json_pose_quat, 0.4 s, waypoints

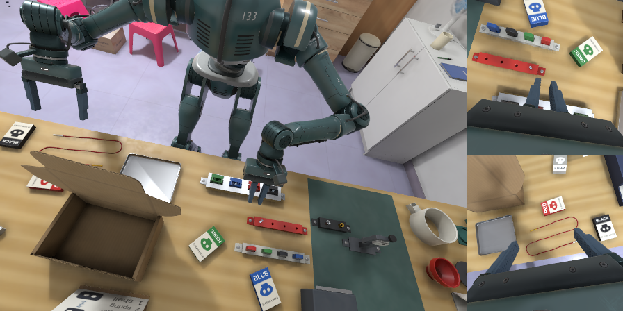R 458 -358 181, 50 4 -87, 7 -100 0, 110. L 526 215 90, 49 4 -87, 6 -100 -1, 18. Base. Camera 776 89 676, -54 5 -84, -19 97 18
{"right": {"position": [0.458, -0.358, 0.181], "rotation": [0.010, -0.966, -0.032, -0.257], "gripper": 0.110}, "left": {"position": [0.526, 0.215, 0.090], "rotation": [0.011, -0.966, -0.029, -0.256], "gripper": 0.018}, "base": [0.000, 0.000, 0.000]}

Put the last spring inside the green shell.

{"right": {"rotation": [0.009, -0.966, -0.034, -0.257]}, "left": {"position": [0.566, 0.257, 0.061], "rotation": [0.011, -0.967, -0.030, -0.252]}, "base": [0.000, 0.001, 0.000]}
